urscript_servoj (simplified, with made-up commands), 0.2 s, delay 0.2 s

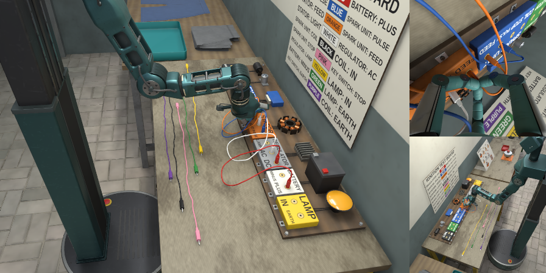R joints 8 17 84 9 -93 -47, 580 35 63, 60 51 -61, 46 40 79, 1, tips 0 -5 133, 9 5 137, -9 5 138. Torso joints 746. Base. Camera 233 -894 755, 13 75 -65, 99 -14 3
servoj([0.1363, 0.2979, 1.4705, 0.1513, -1.6209, -0.8240])
rq_move(253)
set_thumb([0.000, -0.005, 0.133])
set_index([0.009, 0.005, 0.137])
set_middle([-0.009, 0.005, 0.138])
set_torso([0.746])
set_base([0.000, 0.000, 0.0000])

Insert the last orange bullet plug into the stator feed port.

servoj([0.1365, 0.3001, 1.4655, 0.1516, -1.6171, -0.8244])
rq_move(207)
set_thumb([0.000, -0.022, 0.137])
set_index([0.019, 0.011, 0.136])
set_middle([-0.019, 0.011, 0.136])
set_base([0.000, 0.000, 0.0001])
